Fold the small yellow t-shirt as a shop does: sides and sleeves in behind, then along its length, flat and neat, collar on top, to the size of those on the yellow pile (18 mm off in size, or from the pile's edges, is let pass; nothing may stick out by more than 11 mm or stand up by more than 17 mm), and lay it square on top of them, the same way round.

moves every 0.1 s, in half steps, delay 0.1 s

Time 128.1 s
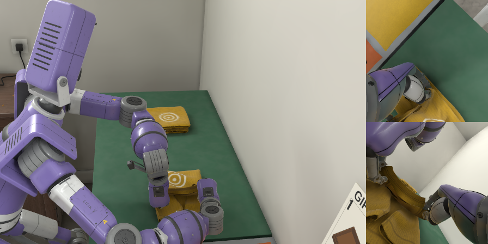C530 R526737530508573568490432573000t516545622i522558626m504555624r488552622e465711444 L486737525504563578490423563000t517457622i521443625m504448624r488450622e461681572

R501500503500502500500 L501500507500502500500 B497492506
R503500504500502500500 B497493506
R503500504500502500500 L502500505500502500500 B498494505
R501500503500502500500 L502500505 B498494505
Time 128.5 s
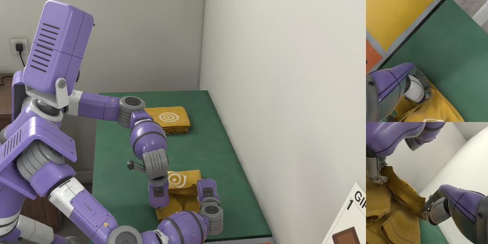C530 R526737530508573568490432573000t516545622i522558626m504555624r488552622e466711442 L485737525503563578489423563000t517457622i521443625m504448624r488450622e459681572

L502500505500502500500 B498495504
R502500501500502500500 B498496503
L498500504500502500500 B499497502
B499497502
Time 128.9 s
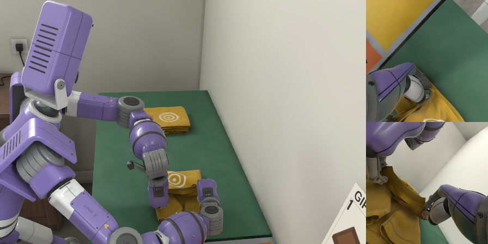C530 R526737530508573568490432573000t516545622i522558626m504555624r488552622e466711441 L485737525504563578489423563000t517457622i521443625m504448624r488450622e458681571

hold
hold
L500500500
hold
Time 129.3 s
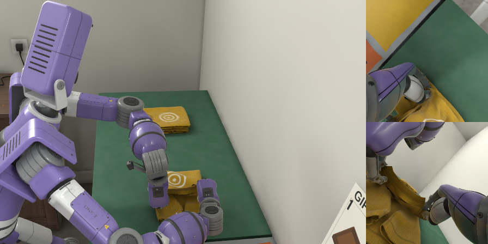C530 R526737530508573568490432573000t516545622i522558626m504555624r488552622e466711440 L485737525504563578489423563000t517457622i521443625m504448624r488450622e458681571

hold
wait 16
R501494498 L499494497
R501488498 L500488496
R500484496 L500482491
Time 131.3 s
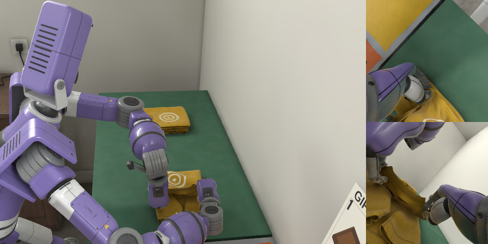C530 R526737530508573568490432573000t516545622i522558626m504555624r488552622e467711440 L485737525504563578489423563000t517457622i521443625m504448624r488450622e458681571

R501482494 L501482489
R502480492 L502480487
R501482489 L502480487
R502484487 L501482485
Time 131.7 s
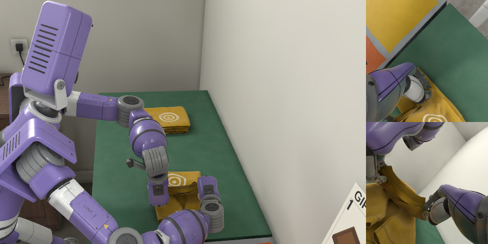C530 R526733528508573568490432573000t516545622i522558626m504555624r488552622e467710439 L485733523504563578489423563000t517457622i521443625m504448624r488450622e458679569

R503484486502500501500 L501484480502498501500
R503486486 L503488481
R502488483504500500500 L502488479503500499500
R502490483 L504490479
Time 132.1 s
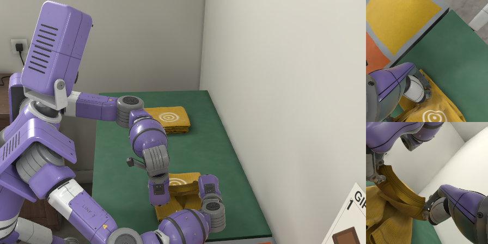C530 R526730526508572569490432573000t516545622i522558626m504555624r488552622e466709437 L486730519503562578489422562000t517457622i521443625m504448624r488450622e459678565

R503492481 L504492479
R504494484502500501500 L502496483
R503496486 L501496485
R500498491502500501500 L503498490
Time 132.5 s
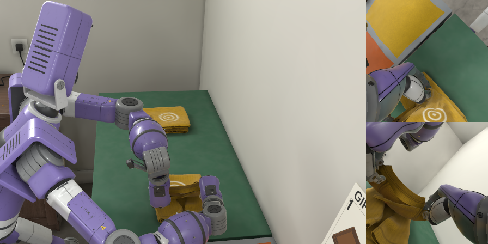C530 R527728522508571570490430571000t516545622i522558625m504555624r488552622e466708435 L486728515503562579489422562000t517457622i521443625m504448624r488450622e459677560

hold
hold
hold
hold
L498500499502500501500
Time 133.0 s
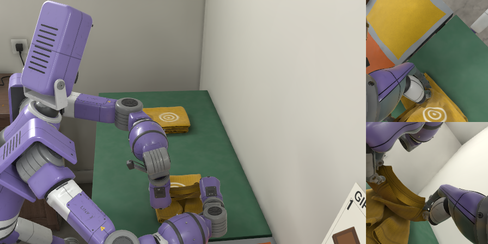C530 R527728521508570571490430571000t516545622i522558626m504555624r488552622e465708435 L487728514503562579489422562000t517457622i521443625m504448624r488450622e459676559

hold
L500500500
hold
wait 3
R501508498 L499506497
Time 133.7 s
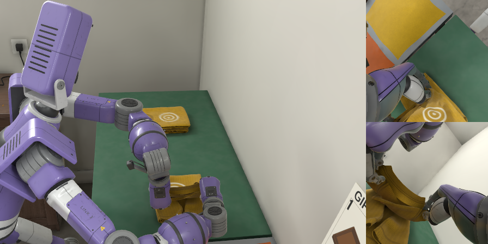C530 R527728521508570571490430571000t516545622i522558625m504555624r488552622e465708435 L487728514503561579489421561000t517457622i521443625m504448624r488450622e459676558

R501516494 L501514494503500499500
R502522492 L502520492
R501526489 L502524492504500500500
R500528491 L500528491
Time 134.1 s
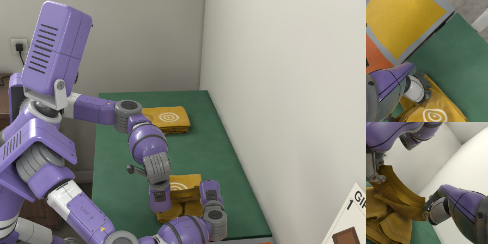C530 R527731520508570571490430571000t516545622i522558626m504555624r488552622e465709435 L487731513503560580489421560000t517457622i521443625m504448624r488450622e458678557

R502530492e500504504 L500528491502500501500
R501530494 L501528494
R500528496 L500526496
R499524497 L499522497
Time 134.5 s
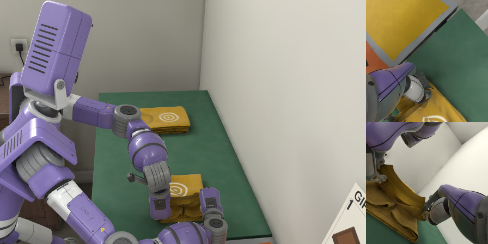C530 R527737518508570571490430570000t516545622i522558626m504555624r488552622e464711436 L487737511503559581489420558000t517457622i521443625m504448624r488450622e457680553

R501520498 L501518498
R501512498
L500504500
hold
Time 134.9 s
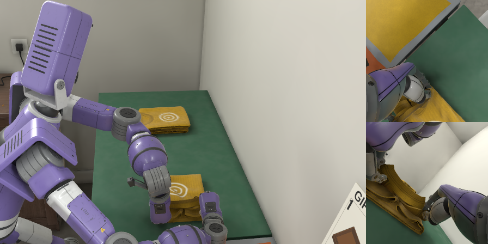C530 R527741518508570571490430570000t516545622i522558626m504555624r488552622e464712437 L487740511503559581489420559000t517457622i521443625m504448624r488450622e457683553

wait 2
R501498503t501512495i498488495 L500498500t500486494m500502499r500499500
Rt500504499i499493498m500499500r500503500 L500496500t500494498i500507498m500498500r500496500
R500498504t499494502i499499499m500502501r500507500 L499496502t499504501i500501499m500495501r500492500
R498498504t499489503i500502500m500504501r500508500 L499496502t498508502i500498500m500493502r500492500
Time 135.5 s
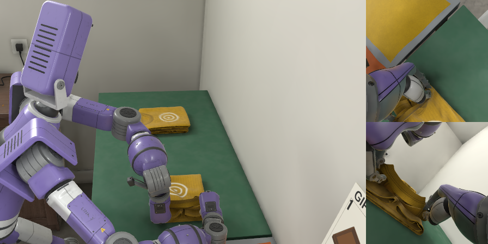C530 R527740518508570571490430571000t516545622i521558626m504555624r488552622e464712437 L487739511503559581489420559000t517457622i521443625m504447624r488449622e457682553

R499496502t499486502i500504500m500507501r500507500 L499496502t498511502i500495500m500492501r500492500
R499496502t500492501i500503500m500503500r500503500 L501496503i500496501m500496501r500496500
R501496503t500494500i500504500m500505500r500505500 L501496503t500506500i500495500m500495500r500495500
R501498503t500499500i500502500m500502500r500503500 L500496500t500502500i500498500m500498500r500498500
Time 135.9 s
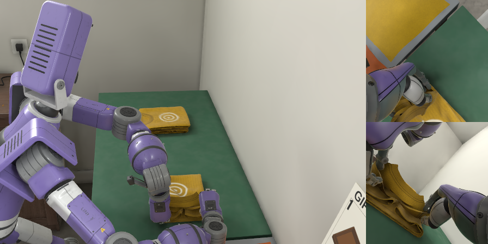C530 R527740519508570571491430571014t515532624i521561625m504561625r488561622e464712437 L487739511503559581489420559014t514468625i521439626m504439625r488439622e457682553

R498498504t500496500i500505500m500505500r500505500 L500496500t501504500i500495500m500495500r500495500
R498498504 L500496500
Lt500503500
R501498498r500501500
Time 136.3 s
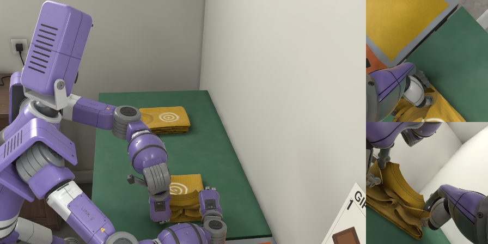C530 R527739519508570571491430571022t515528624i521565625m504566625r488566622e464712437 L487738512503559581489420559022t515471624i521435625m504434625r488434622e457682554

R503498490t500499500 L502498492496500500500
R503498481i500501500m500501500r500501500 L502498483489500499500t500501500i500499500r500499500
R502498479 L501498480487500498500
R502498479t500499500 L503498481487500498500m500499500
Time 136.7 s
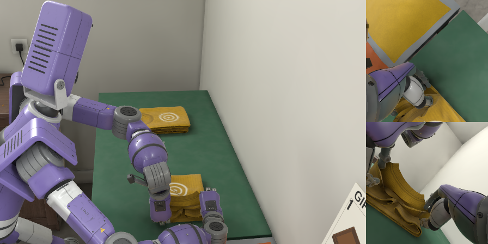C530 R528739517508570571490430571024t515527624i521567625m504567625r488567622e464712437 L487738509503562578489423562025t515473624i521433626m504433625r488433622e457682554

R505498478 L503498481487500498500e502496501
R505498478t500499500i500501500r500501500 L503498481487500498500t500501500e502494505
R505496478 L504496479487500498500
R502496479t500499500m500501500 L504496479487500498500i500499500r500499500
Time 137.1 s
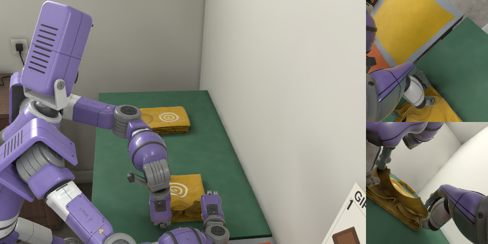C530 R528738512508570571490430571026t515526624i521567625m504567625r488568622e463711435 L488737505504569572488429569026t515473624i521433626m504432625r488432622e458681554

R503498477 L503498481487500498500
R503498477 L501498480487500498500t500501500m500499500
R504498479 L503498481487500498500
R504496479e502488492 L503496481487500498500
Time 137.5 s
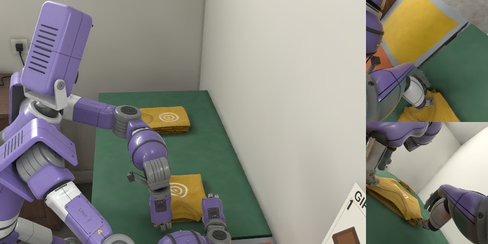C530 R529738507508570571490430571027t515526624i521568625m504568625r488568622e463710433 L488737500505575566487435575027t515474624i521432626m504432625r488431622e458682555

R503490486494500499500 L501490489485500499500
R499482493490500497500t500499500i500501500r500501500 L499482497481500497500r500499500
R498476499486498497500 L501476503477500497500e505492547
R501468498481500497500m500501500 L500470504473500495500i500499500e506482555
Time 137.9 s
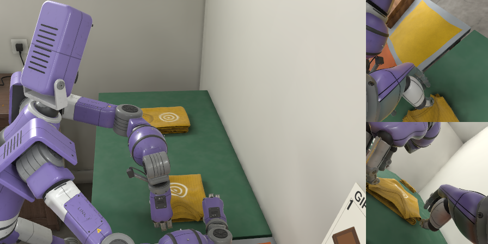C530 R529735505508573568490433574028t515525624i521568625m504568625r488569622e463707431 L489734498507583556486445582028t515475624i521432626m504431625r488431622e458682558

R502462496479500498500 L500468504471500496500e504474563
R500462496477500497500 L498466504468500497500e501474564
R499466497479500498500 L500466504471500496500e498478557
R501466498479500496500 L501468503471500496500t500501500m500499500e495480554
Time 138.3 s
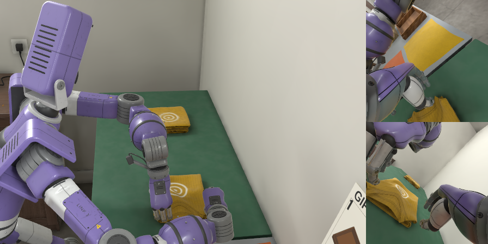C530 R529728504510583555488446583029t515525624i521569625m504569625r488569622e465700427 L489728498509592537485465592028t515475624i521431626m504431625r488431622e459678571

R501470498481500497500 L501474503474500498500e494490546
R501478498487500498500 L499482502480500499500
R501488498494500499500 L500488500487500498500
L500494500
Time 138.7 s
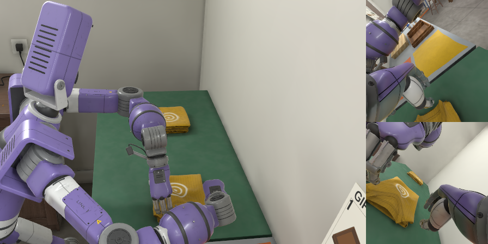C530 R530723503512588545488456589029t515525624i521569625m504569625r488569622e466695426 L489723498511597521484481597030t514475624i521431626m504431625r488431622e458675580

hold
R500500500500500500500
Rt500499500i500501500m500501500r500501500 L499500502500498500500i500499500r500499500
R499498506497498501500 L497498505500486500500
R500496513493498501500 L496496512497472501500t501501500m500499500
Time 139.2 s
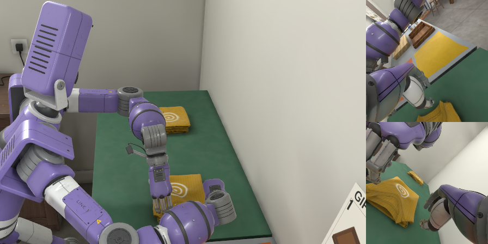C530 R530723503512589545488457589029t515525624i521569625m504569625r488569622e466694426 L489723498512597520484482597030t514475624i521431626m504431625r488430622e457676582

R500496518492498503500 L495494515496466500500
R500496518492496503500t501499500i500501500m500501500r500501500 L494494517495466497500t500501500r500499500
R500496518493496501500 L492494516496466498500t500501500
R499496520493498501500t500499500 L491494518496464500500i500499500m500499500
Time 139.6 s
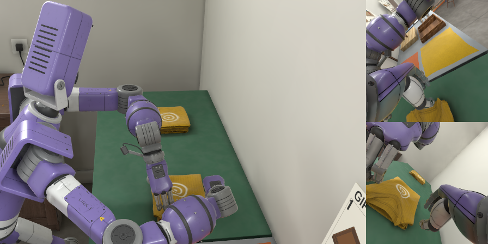C530 R529722506509591540486461591031t515524624i521570625m504570625r488570622e469693428 L487722501508598519463485591031t515476624i521430626m504430625r488429622e456675585

R500496522492498503500t500499500 L490492520496466500500
R499496524492498503500t500499500i500501500r500501500 L491492522496466498500t500501500r500499500
R499496524493498501500 L490492524496466498500e495490515
R498496526493496501500t500499500m500501500 L490494524496464500500t500501500i500499500m500499500e494490521
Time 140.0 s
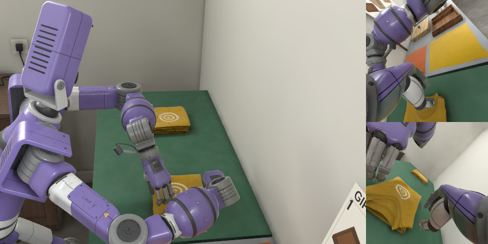C530 R529721510508593536485465593033t515523624i521571625m504571625r488571622e472692432 L486720504504598518443487581033t515477624i521429626m504429626r488429622e455675589

R500494527493496501500 L491494527496464500500
R499498529492498503500t500499500i500501500m500501500r500501500 L491494527496466500500t500501500
R499496529492498503500 L491492527496466498500
R496498529492498503500t500499500m500501500 L491496527496466498500t500501500i500499500r500499500
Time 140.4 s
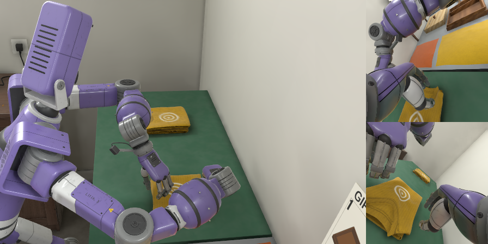C530 R529721516506595530483471594034t515522624i521572625m504572625r488572622e475691436 L483719510500599515422491562035t515478624i521428626m504428626r488428622e454674593

R496498529493498501500 L492498529496466500500
R497498532493496501500t500499500i500501500r500501500e513486522 L493498530496466500500t500501500m500499500
R497498532493496501500e516486526 L494498533496466500500
R497498532492498503500t500499500m500501500 L496498534496464498500t500501500i500499500r500499500
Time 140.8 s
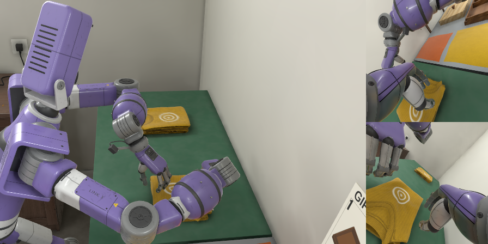C530 R528720522504597525482476595036t515521624i521573625m504573625r488573622e478689442 L481718516497599511409493541036t515479624i521427626m504428626r488427622e453674597

R497500532492498503500 L496500534498466499500
R496498534493496501500t500499500r500501500 L498500535497466501500t500501500m500499500
R496502534493496501500 L499502538496464500500
R495502536493498501500t500499500i500501500m500501500 L497504537496464498500t500501500r500499500e493502514
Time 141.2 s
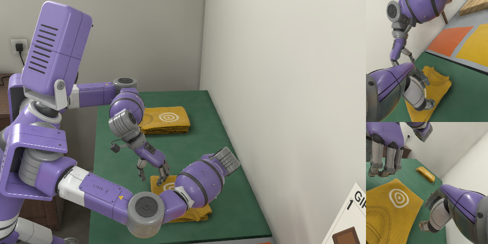C530 R528720528502598520480481596038t515521624i521573625m504574625r488574622e481688448 L481718523496600507402494517038t515479624i521427626m504427626r488426622e451675600

R493502535493498501500 L497504537496466498500e492500516
R493502537492498503500t500499500i500501500 L498504539496466500500t500501500i500499500m500499500e491502513
R493504537492498503500 L498504539496466500500e491504513
R493502537491498500500t500499500i500501500m500501500r500501500 L498506539496466498500r500499500e492492512
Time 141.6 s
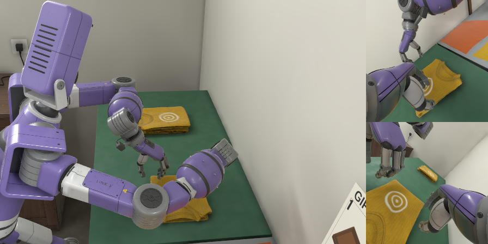C530 R526721536500599514478486597039t515520624i521574625m504574625r488575622e484686455 L480718531495600502400495491039t515480624i521426626m504426626r488425622e449676603

R492504534493496501500 L499506538498466499500e494480512
R492506534493496501500t500499500 L497506537497466501500t500501501i500499500m500499500e494472512
R493506532493498501500 L498506535496466500500t500501501e494472512
R493506532492498503500t501499500i500501500r500501500 L499506533496464498500t501501500r500499500e495472509
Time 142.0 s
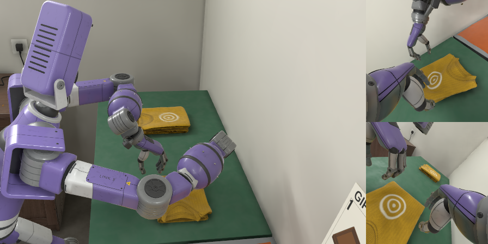C530 R525722543499600509476491597041t514519624i521575625m504575625r488575622e485685463 L480720539495600499406495467041t514481624i521425626m504425626r488424622e447673606

R492506529492498503500 L500506531496466500500e495472504
R492504529493498501500t500499500m500501500 L502506528496466500500t500501500i500499500m500499500e496472503
R491506527493496501500t500499500 L500508527496466500500t500501500e497474501
R492506525493496501500t500499500i500501500m500501500r500501500 L501510525496464498500t500501500r500499500e500472496
